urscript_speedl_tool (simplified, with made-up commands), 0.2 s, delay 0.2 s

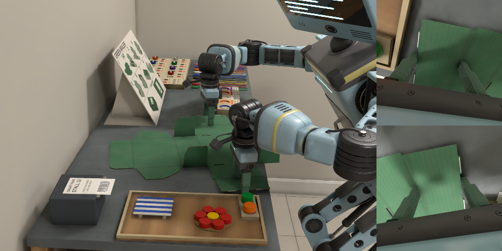R 88 650 1621, 1 100 -5, -15 5 99, 77. L 158 650 1150, 0 100 6, -15 -6 99, 77. Base. Camera 665, 1 39 92, 100 -2 0

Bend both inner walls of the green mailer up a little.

right: speedl(in_tool([0.001, -0.005, -0.034, 0.00, 0.00, 0.00]), a=5)
right: rq_move(79)
left: speedl(in_tool([0.000, 0.006, -0.034, 0.00, 0.00, 0.00]), a=5)
left: rq_move(79)
set_base([0.000, 0.000, 0.00])
